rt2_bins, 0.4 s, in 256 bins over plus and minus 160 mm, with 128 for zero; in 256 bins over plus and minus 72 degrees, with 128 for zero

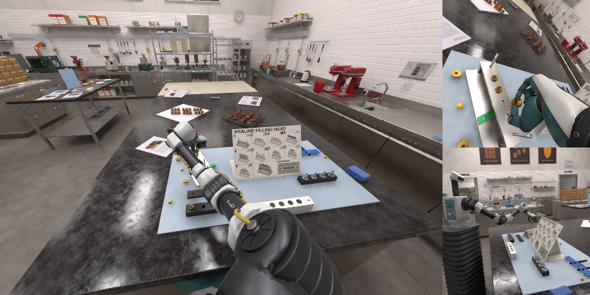R 516 -591 166, 1 -1 -100, 20 -98 1, 10, tips 17 29 107, 18 62 108, 6 45 62, -10 43 56, -22 41 51. Base. Head -58 34. Camera 39 -81 666, 43 -70 -57, -85 -53 0

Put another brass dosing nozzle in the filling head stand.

0 133 118 102 129 129 127 255 128 128 128 128 128 128 128 128 128 128 128 128 128 128 128 128 128 128 128 128
